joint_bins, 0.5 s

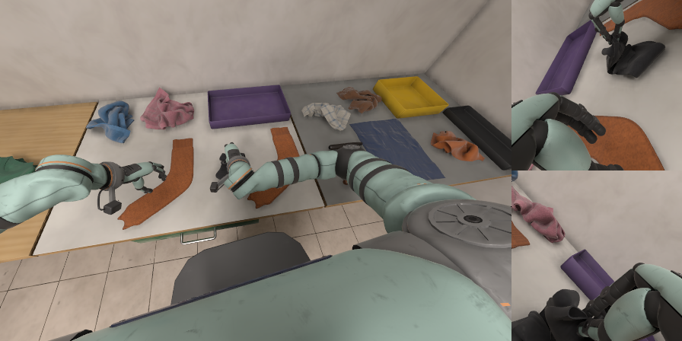R joints 50 30 -74 116 27 -114 126, 456 -34 902, 42 -1 -91, 91 -2 42, 0, tips 12 30 105, 18 41 105, 3 44 106. L joints 40 76 -50 129 75 -56 35, 395 202 932, 0 0 -100, -71 71 0, 35, tips 13 -15 104, 18 -63 106, 3 -64 105. Torso joints 285. Base. Head -15 55. Camera 104 -18 1397, 48 -15 -86, -26 -97 2

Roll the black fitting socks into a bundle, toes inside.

110 123 99 132 87 121 145 0 128 128 128 128 128 128 128 128 128 129 129 128 129 129 128 128 113 128 128 128 128 128 128 128 128 128 127 128 128 128 128 128
